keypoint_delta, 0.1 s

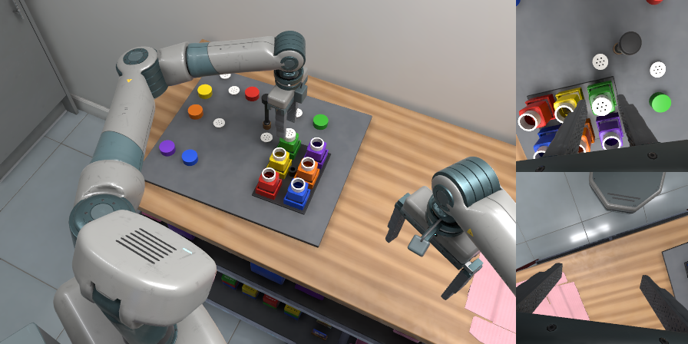R 274 860 372, 0 100 0, -59 0 81, 128. L 50 1039 843, 0 100 0, 48 0 88, 50. Base. Camera 1958, -2 83 56, 100 2 0

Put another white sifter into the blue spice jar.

R500500500 L465515522516500488485500512 B500500500
